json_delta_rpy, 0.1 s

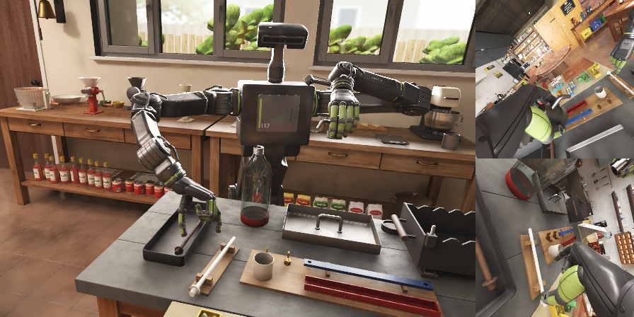R 572 -300 113, 42 6 -91, -12 99 1, 48, tips 15 4 124, 15 90 125, 6 44 74, -10 40 66, -22 39 59. L 441 79 333, 29 -10 -95, -90 31 -31, 35, tips 15 -19 125, 22 -69 126, 4 -69 126, -13 -62 122, -28 -63 109. Base. Camera 1264 -307 540, -94 13 -32, 12 99 4

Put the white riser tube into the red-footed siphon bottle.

{"right": {"position": {"x": 18.3, "y": -3.0, "z": -3.7}, "rotation": {"roll": 0.5, "pitch": 0.3, "yaw": -6.8}}, "left": {"grip": 0.21, "thumb": {"thumb_x": 0.3, "thumb_y": 2.0, "thumb_z": 1.1}}}
